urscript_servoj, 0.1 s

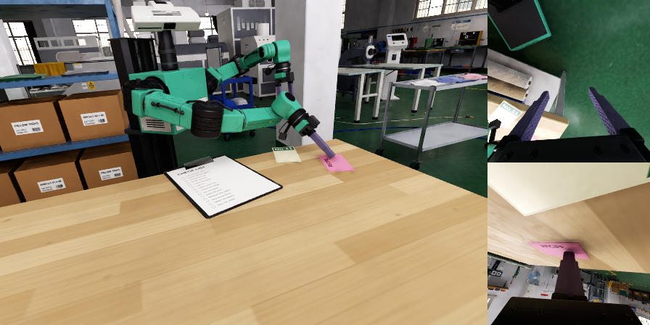R joints 77 8 -93 78 29 -82 80, 639 -5 17, 73 -20 -65, 12 98 -17, 0. L joints 140 78 -120 124 105 -93 29, 416 291 110, 13 -4 -99, 26 97 0, 80. Torso joints 601. Camera 709 -825 336, -39 83 -39, 92 40 -6
servoj([1.3486, 0.1463, -1.6277, 1.3532, 0.5070, -1.4306, 1.3933]) # right
rq_move(255) # right
servoj([2.4477, 1.3642, -2.1004, 2.1632, 1.8285, -1.6294, 0.5147]) # left
rq_move(1) # left
set_torso([0.601])

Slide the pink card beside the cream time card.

servoj([1.3436, 0.0394, -1.6404, 1.2841, 0.5264, -1.4393, 1.4035]) # right
servoj([2.4449, 1.3614, -2.1017, 2.1568, 1.8285, -1.6271, 0.5105]) # left
